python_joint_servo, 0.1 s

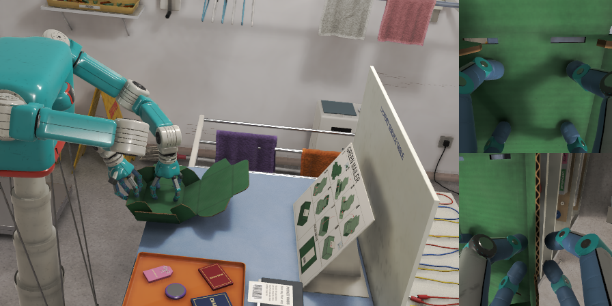R joints 84 18 -105 116 48 -80 -4, 337 -38 42, 44 -3 -90, -58 75 -31, 26, tips 0 -19 123, 21 0 123, 0 20 123, -21 0 123. L joints 59 12 -63 73 57 -89 -73, 445 17 15, 0 0 -100, 76 65 0, 78, tips 0 46 123, 46 0 123, 0 -46 123, -47 0 123. Torso joints 560. Base. Camera 481 -1591 1087, 9 87 -49, 99 -5 9
right.servo_j([1.470, 0.309, -1.836, 2.026, 0.831, -1.403, -0.063])
right.gripper.move(0.026)
right.move_thumb(0.000, -0.019, 0.123)
right.move_index(0.021, 0.000, 0.123)
right.move_middle(0.000, 0.020, 0.123)
right.move_ring(-0.021, 0.000, 0.123)
left.servo_j([1.027, 0.206, -1.105, 1.276, 0.995, -1.556, -1.279])
left.gripper.move(0.078)
left.move_thumb(0.000, 0.046, 0.123)
left.move_index(0.046, 0.000, 0.123)
left.move_middle(0.000, -0.046, 0.123)
left.move_ring(-0.047, 0.000, 0.123)
torso.move(0.560)
base.move(0.000, 0.000, 0.000)

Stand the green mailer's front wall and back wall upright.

right.servo_j([1.468, 0.314, -1.838, 2.019, 0.828, -1.393, -0.071])
right.gripper.move(0.017)
right.move_thumb(0.000, -0.014, 0.123)
right.move_index(0.016, 0.000, 0.123)
right.move_middle(0.000, 0.014, 0.123)
right.move_ring(-0.017, 0.000, 0.123)
left.servo_j([1.012, 0.193, -1.124, 1.244, 0.978, -1.528, -1.285])
left.move_thumb(0.000, 0.045, 0.123)
left.move_index(0.033, 0.000, 0.123)
left.move_middle(0.000, -0.045, 0.124)
left.move_ring(-0.038, 0.000, 0.123)
